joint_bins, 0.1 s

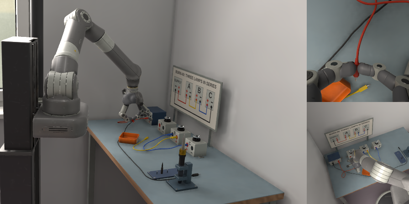R joints -87 47 -45 106 44 48 -27, 397 471 879, 6 16 -99, 91 40 12, 1, tips 0 -15 158, 30 102 173, 0 9 161, -30 102 173. Torso joints 773. Camera 204 -1486 1487, 15 96 -24, 99 -14 7

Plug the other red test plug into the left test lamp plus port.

135 124 135 130 134 121 110 0 128 129 128 128 127 128 128 127 127 128 128 128 129
